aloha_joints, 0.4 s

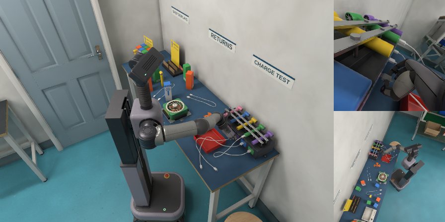R joints 89 -14 51 60 65 74 -19, 573 105 36, 39 20 -90, 44 -90 -1, 5, tips 14 26 91, 15 50 92, 5 38 53, -8 36 47. Torso joints 772. Base. Camera 285 -910 1260, -10 72 -69, 99 6 -9
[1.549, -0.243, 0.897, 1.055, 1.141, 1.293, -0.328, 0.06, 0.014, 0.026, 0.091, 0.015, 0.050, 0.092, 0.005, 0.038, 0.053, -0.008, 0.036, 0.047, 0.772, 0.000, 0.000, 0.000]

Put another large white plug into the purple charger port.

[1.543, -0.250, 0.894, 1.040, 1.132, 1.289, -0.314, 0.00, 0.017, 0.046, 0.079, 0.019, 0.031, 0.078, 0.005, 0.037, 0.053, -0.008, 0.036, 0.047, 0.772, 0.000, 0.000, 0.000]
